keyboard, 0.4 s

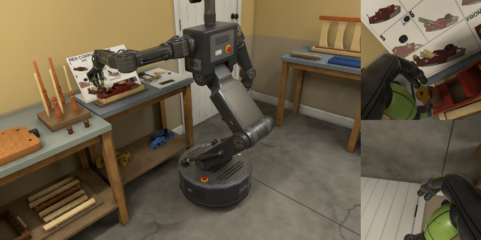R 302 1008 1933, -11 -4 99, -20 98 2, 70, tips 15 5 124, 24 89 125, 6 90 126, -10 40 66, -22 39 60. L -523 563 1536, 1 100 -1, 76 -2 -66, 33, tips 15 -23 124, 24 -71 125, 6 -71 126, -10 -40 61, -22 -40 55. Base. Camera 1443, -3 48 88, 100 7 0

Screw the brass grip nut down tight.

R> x1 L> a1 w1 q39 ring 0 0 3 little 0 1 4
